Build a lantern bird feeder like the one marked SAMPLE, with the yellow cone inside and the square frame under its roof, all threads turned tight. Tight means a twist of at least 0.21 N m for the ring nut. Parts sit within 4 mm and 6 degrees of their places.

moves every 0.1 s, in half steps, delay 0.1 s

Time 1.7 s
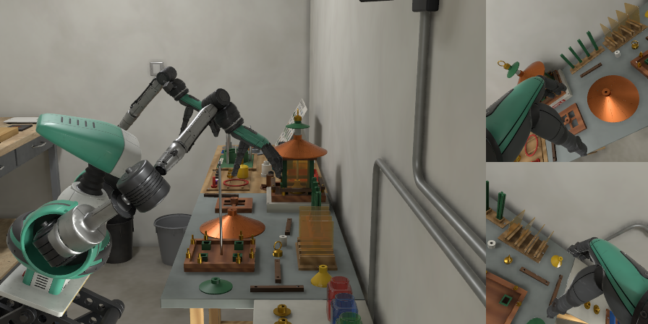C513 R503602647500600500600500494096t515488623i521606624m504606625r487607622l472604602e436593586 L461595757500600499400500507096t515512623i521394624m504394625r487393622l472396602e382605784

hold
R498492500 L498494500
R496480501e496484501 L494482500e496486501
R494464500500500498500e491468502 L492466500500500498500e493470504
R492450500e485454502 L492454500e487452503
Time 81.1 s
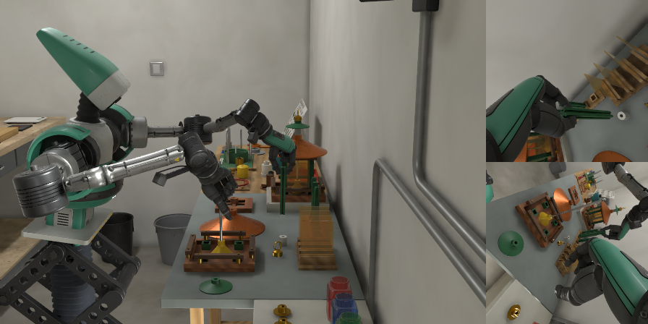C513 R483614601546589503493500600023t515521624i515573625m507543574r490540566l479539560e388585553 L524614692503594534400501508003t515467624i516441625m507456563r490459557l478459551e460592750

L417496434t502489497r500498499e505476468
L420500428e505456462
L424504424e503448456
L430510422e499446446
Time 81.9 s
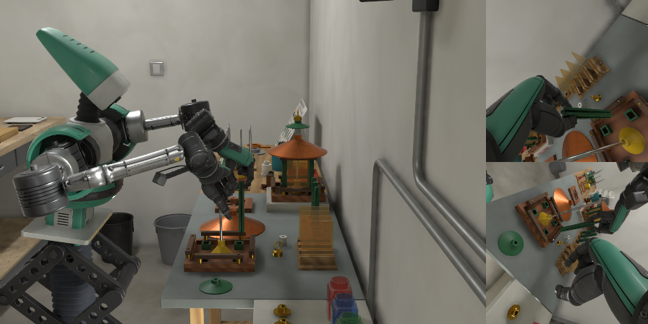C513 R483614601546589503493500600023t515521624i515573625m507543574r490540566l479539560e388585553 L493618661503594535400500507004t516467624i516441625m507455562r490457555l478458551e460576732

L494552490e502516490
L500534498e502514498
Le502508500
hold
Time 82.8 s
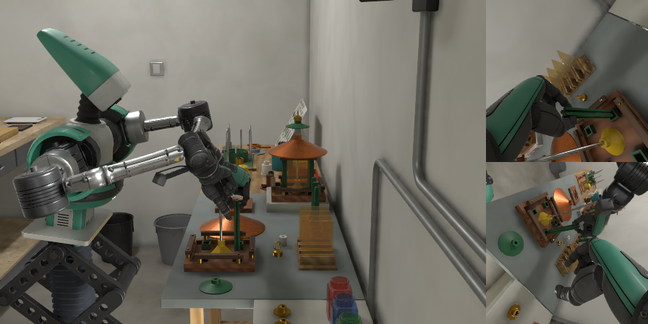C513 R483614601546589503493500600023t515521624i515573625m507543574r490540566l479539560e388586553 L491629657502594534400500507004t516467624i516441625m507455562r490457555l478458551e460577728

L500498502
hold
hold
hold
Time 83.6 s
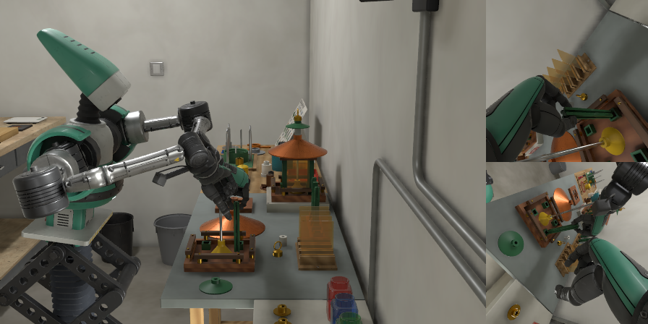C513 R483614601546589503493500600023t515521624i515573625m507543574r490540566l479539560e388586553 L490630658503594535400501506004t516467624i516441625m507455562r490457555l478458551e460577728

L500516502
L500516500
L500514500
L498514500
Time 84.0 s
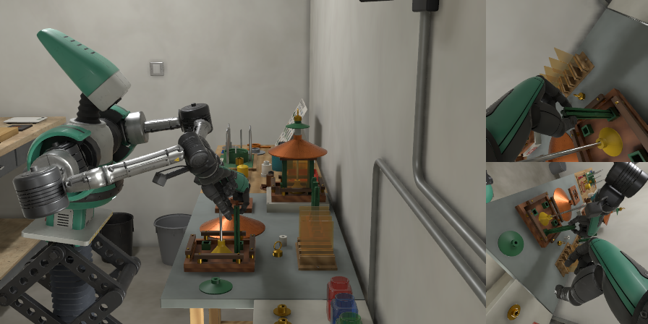C513 R483614601546589503493500600023t515521624i515573625m507543574r490540566l479539560e388586553 L491633658503594535400501506004t516467624i516441625m507455562r490457555l478458551e460579728

L498516500
L500516500
L500510500
hold
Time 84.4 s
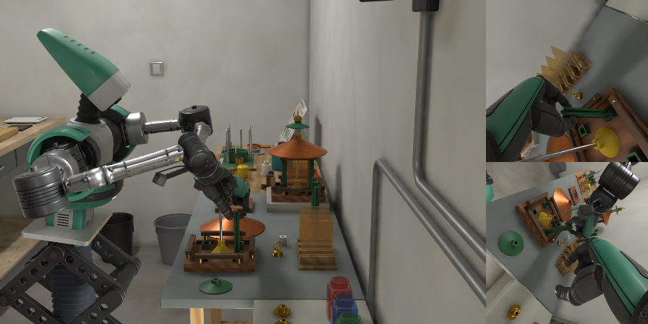C513 R483614601546589503493500600023t515521624i515573625m507543574r490540566l479539560e388586553 L490637658503594535400500506004t516467624i516441625m507455562r490457555l478458551e460581728

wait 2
Lt501494499i501505499
Lt499500500i500501500
Lt500501500i500499500
Lt500502500i500499500
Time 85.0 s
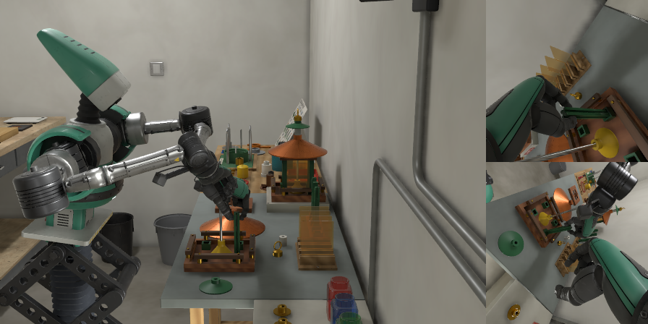C513 R483614601546589503493500600023t515521624i515573625m507543574r490540566l479539560e388586553 L490637658503594535400501506005t515468625i516440626m507455562r490457555l478458551e461581728

Lt501502500i500498500
Lt500503500i499497500
Lt500507500i499492500m500501504r500502504l500501503
Lt499507500i499492500
Lm500501508r500502507l501502506
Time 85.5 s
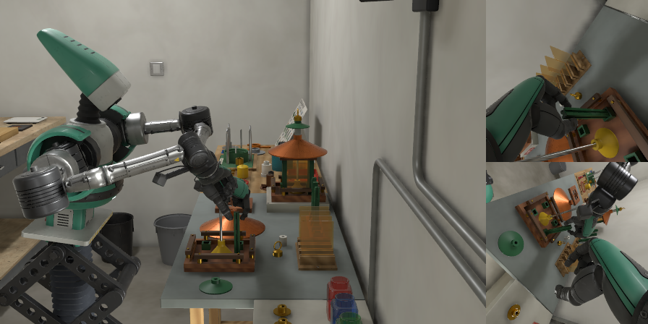C513 R483614601546589503493500600023t515521624i515573625m507543574r490540566l479539560e388586553 L490637658503594535400501506011t515472625i515436626m507455563r490457556l478459551e461581728

Lm500500504l500501504
Lm500500506r500500504l500500503
Lm499500505r500500502l500500502
Lm499501503r500500502
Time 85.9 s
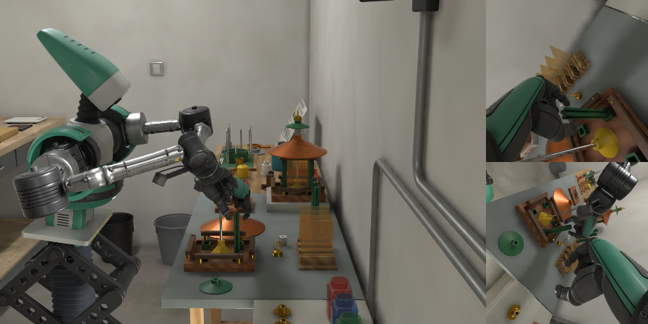C513 R483614601546589503493500600023t515521624i515573625m507543574r490540566l479539560e388586553 L490637658503594535400501506019t515477625i515430626m507456570r490459563l478460557e461581728

Lm500500502r500500502
Ll501500501
hold
L500484502
L500458502e496474502
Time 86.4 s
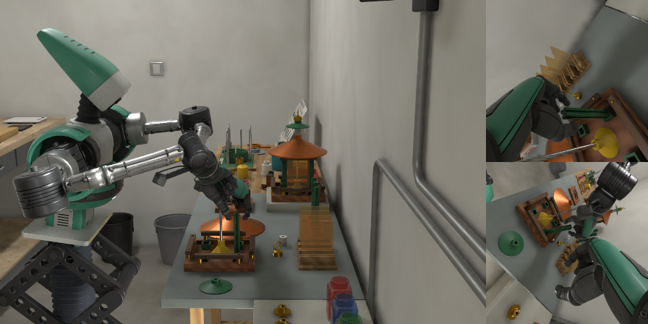C513 R483614601546589503493500600023t515521624i515573625m507543574r490540566l479539560e388586553 L490637658503594535400501506019t515477625i515430626m507457574r490459566l479460559e461581728

L514442514498498500500
L537444537494496500500
L559460557492498502500
L572478570490498502500
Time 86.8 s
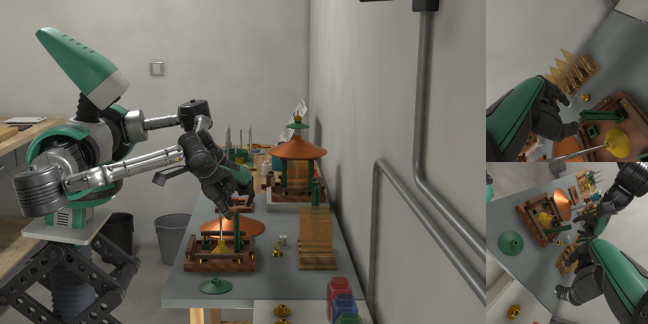C513 R483614600546589503493500600023t515521624i515573625m507543574r490540566l479539560e388585553 L494627661502594533400501505019t515477625i515430626m507457574r490459566l479460559e460576732

L576492576488496500500
L576496576488496500500e494504568
L576494574488496500500e491504564
L576494574488496500500e491510556
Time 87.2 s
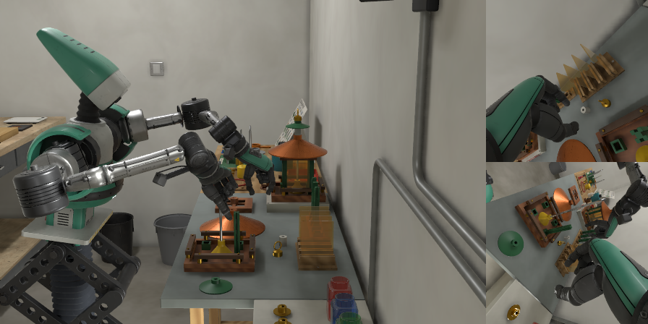C513 R483614601546589503493500600023t515521624i515573625m507543574r490540566l479539560e388585553 L510624677501597525400500502019t515477625i515430626m507457574r490459566l479460559e459576748

L576494574488496500500e491508546
L576496576488496500500
L578494576488498500500
L576496574490498500500
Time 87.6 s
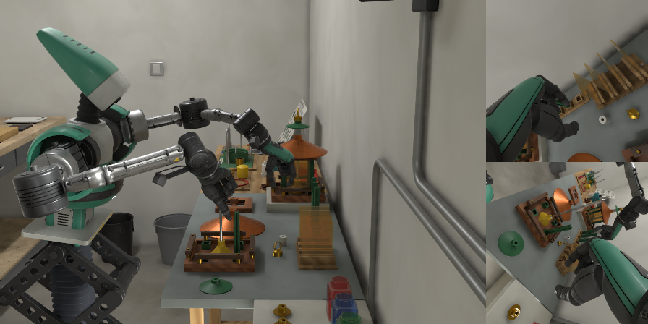C513 R483614601546589503493500600023t515521624i515573625m507543574r490540566l479539560e388586553 L527623693500599516400500499019t515477625i515430626m507457574r490459566l479460559e457578758

L576494574488496498500
L576494574488496498500
L576496574488496500500
L574502572488496500500e504504490
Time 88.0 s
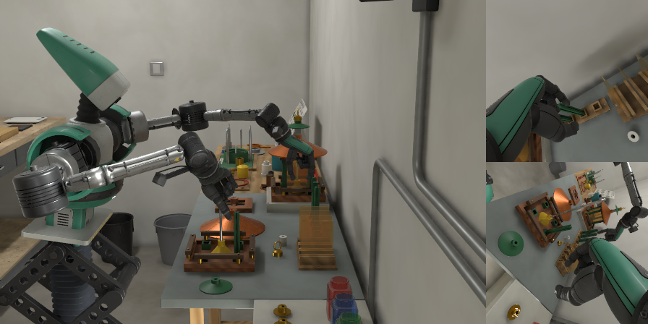C513 R483614601546589503493500600023t515521624i515573625m507543574r490540566l479539560e388586553 L544622709500600508400500497019t515477625i515430626m507457574r490459566l479460559e456581762

L563514559490498498500
L539532537494498498500
L518536514
L506518504
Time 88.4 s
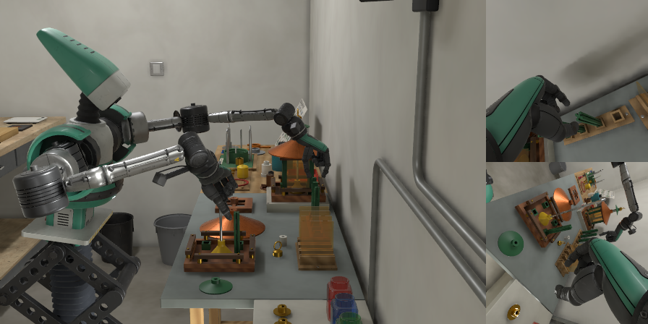C513 R483614601546589503493500600023t515521624i515573625m507543574r490540566l479539560e388586553 L557626722499600500400499495019t515477625i515430626m507457574r490459566l479460559e457584760

L500502500
hold
hold
hold
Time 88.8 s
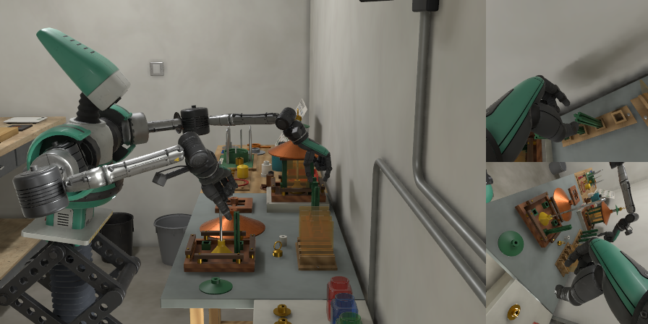C513 R483614601546589503493500600023t515521624i515573625m507543574r490540566l479539560e388586553 L558628723500600500400500495019t515477625i515430626m507457574r490459566l479460559e457585760

L500522498500504500500
L498542498500508500500
L498548500
L500540500
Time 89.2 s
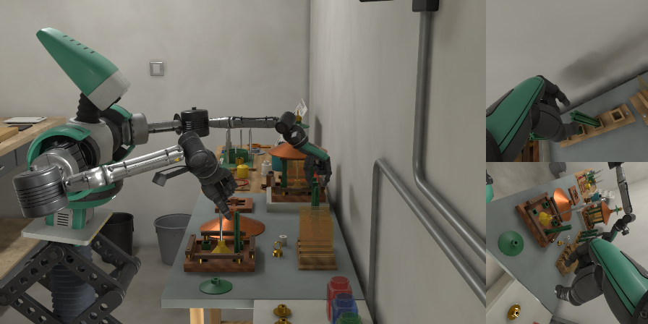C513 R483614601546589503493500600023t515521624i515573625m507543574r490540566l479539560e388586553 L558633722500600501400500498019t515477625i515430626m507457574r490459566l479460559e457587761

L500522500
L498506498
hold
L500500500t500495500i500505500
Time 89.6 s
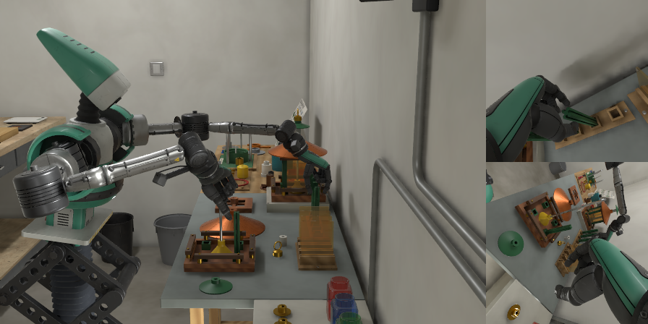C513 R483614601546589503493500600023t515521624i515573625m507543574r490540566l479539560e388586553 L558638722500600500400500498019t515477625i515430626m507457574r490459566l479460559e457590761

Lt500493500i500507500
Lt500493500i500507500
Lt500494499i501508499
Lt500494500i501507500
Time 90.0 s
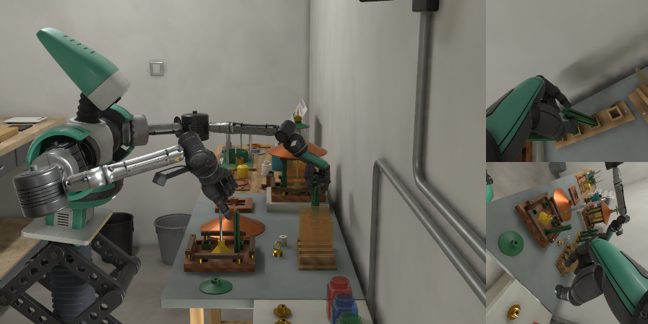C513 R483614601546589503493500600023t515521624i515573625m507543574r490540566l479539560e388586553 L558638722500600500400500498010t515471625i515436626m507457574r490459566l479460559e457590761

Lt500495500i501506500
Lt500499499i500502499
Lt501495497i501506497m500500498r500500499l500500499
Lt501490496i501510496m500500497r500500497l500500497
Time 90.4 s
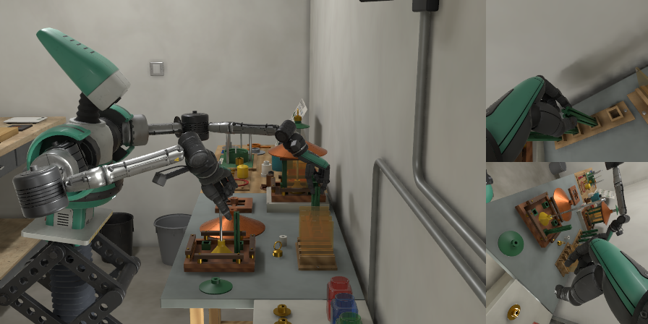C513 R483614601546589503493500600023t515521624i515573625m507543574r490540566l479539560e388586553 L558638722500600500400500498005t515468625i516440626m507457574r490459566l479460559e457590761

Li501509497m500500497
L498494500m500500497r500500497
L498474500m500500497r500500497l501499498
L498450500m500500497l501499498
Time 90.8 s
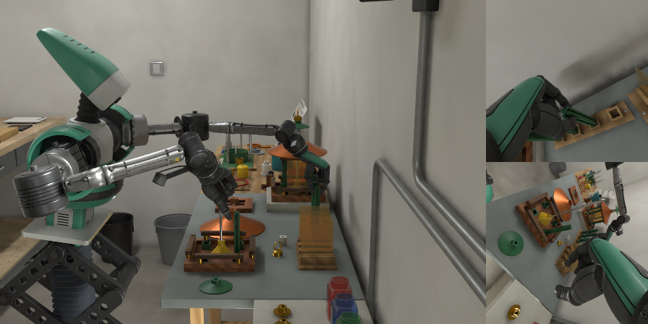C513 R483614601546589503493500600023t515521624i515573625m507543574r490540566l479539560e388586553 L558638722500600501400500498004t515468624i516441625m507456571r490459563l479460556e457590761

L494434498m500500497r500500497l501499498
L488430494m500500497l500500498e496466504
L466444481500502500500m500500497r500499497l500500498e492470520
L445464469e485480534
